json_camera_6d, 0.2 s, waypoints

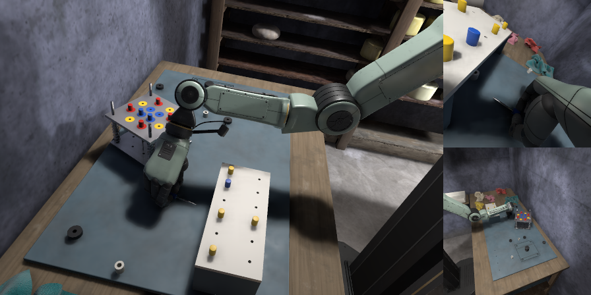R -131 126 751, -12 74 66, -40 57 -72, 0, tips 22 41 129, 24 69 131, 8 53 89, -13 49 79. Base. Camera 1493, 12 -75 -66
{"arm": {"position": [-0.131, 0.126, 0.751], "rotation": [0.911, 0.344, -0.228, -0.396, 0.572, -0.719], "gripper": 0.000, "thumb": [0.022, 0.041, 0.129], "index": [0.024, 0.069, 0.131], "middle": [0.008, 0.053, 0.089], "ring": [-0.013, 0.049, 0.079]}, "base": [0.000, 0.000, 0.000]}

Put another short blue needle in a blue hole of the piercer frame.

{"arm": {"position": [-0.131, 0.125, 0.751], "rotation": [0.911, 0.344, -0.228, -0.396, 0.572, -0.719], "gripper": 0.000, "thumb": [0.023, 0.044, 0.127], "index": [0.025, 0.065, 0.129], "middle": [0.008, 0.052, 0.086], "ring": [-0.013, 0.049, 0.076]}, "base": [0.000, 0.000, 0.000]}
